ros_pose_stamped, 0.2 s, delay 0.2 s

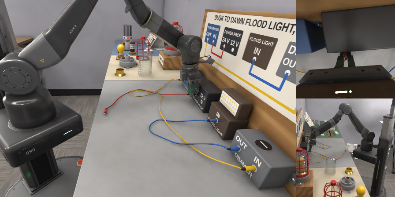R 439 535 828, 14 14 -98, 71 -71 0, 10. Base. Camera 705 -166 1178, -52 71 -48, 79 62 5
pose: {position: {x: 0.4386, y: 0.5347, z: 0.8278}, orientation: {x: -0.920, y: -0.380, z: -0.091, w: 0.038}}
gripper: {position: 0.0104}
base: {forward: 0.0000, left: 0.0000, turn_left: 0.000}

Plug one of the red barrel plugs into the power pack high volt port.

pose: {position: {x: 0.4433, y: 0.5403, z: 0.8270}, orientation: {x: -0.919, y: -0.380, z: -0.095, w: 0.040}}
gripper: {position: 0.0004}
